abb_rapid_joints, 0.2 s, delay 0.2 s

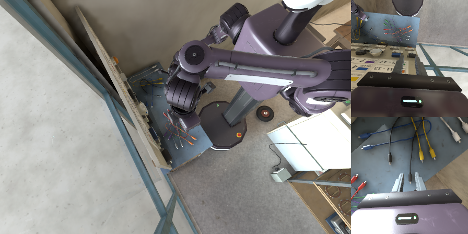R joints -23 28 8 110 -44 -67 -94, 384 -359 62, 28 -19 -94, -57 -82 0, 30. L joints 151 -1 -137 72 -77 71 143, 507 66 578, 0 1 -100, 0 100 1, 30. Torso joints 858. Base. Camera 596 208 1125, -12 -29 -95, -87 50 -4
T_ROB_R: MoveAbsJ [-22.5,28.3,8.1,110.4,-44.2,-66.8,-93.6], vmax, fine, tool0;
T_ROB_R: g_MoveTo 29.8;
T_ROB_L: MoveAbsJ [151.5,-1.2,-137.4,72.1,-77.1,71.3,142.9], vmax, fine, tool0;
T_ROB_L: g_MoveTo 29.8;
Set_torso [857.9];
Set_base [0.0,0.0,0.0];

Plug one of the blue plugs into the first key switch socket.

T_ROB_R: MoveAbsJ [-21.4,22.9,13.2,112.9,-50.9,-70.7,-94.2], vmax, fine, tool0;
T_ROB_L: MoveAbsJ [151.5,-0.9,-137.2,72.2,-77.1,71.1,143.0], vmax, fine, tool0;
